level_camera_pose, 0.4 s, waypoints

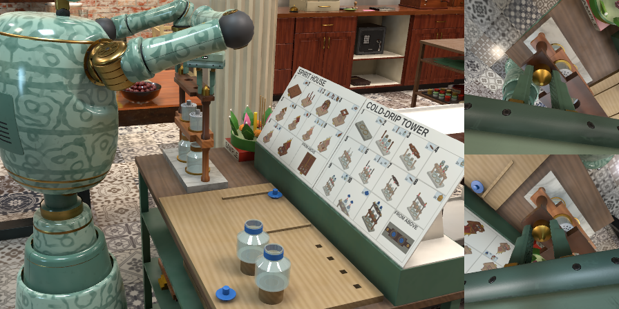R -70 426 1602, 0 100 0, -99 0 13, 26. L -170 426 1875, 0 100 -1, 85 0 -53, 26. Base. Camera 1520, 1 37 93, 100 -2 0
R482607651500600500401500513026 L458606719500600499585500447026 B500500500

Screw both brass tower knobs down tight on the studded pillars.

R482607651500600500444500583019 L458607719500600500518500402019
